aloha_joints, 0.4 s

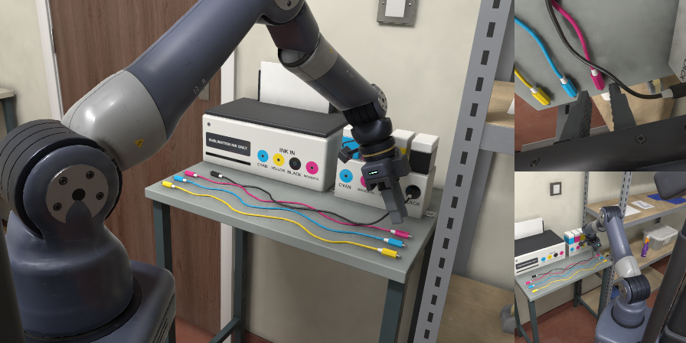R joints 43 60 62 -30 53 90, 439 -474 47, -18 -38 -91, 90 -43 1, 24. Torso joints 514. Camera -397 -266 458, 92 8 -38, 10 -99 3
[0.747, 1.055, 1.080, -0.524, 0.932, 1.570, 0.21, 0.514]

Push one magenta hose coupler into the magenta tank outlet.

[0.758, 1.115, 1.071, -0.541, 0.882, 1.592, 0.21, 0.514]
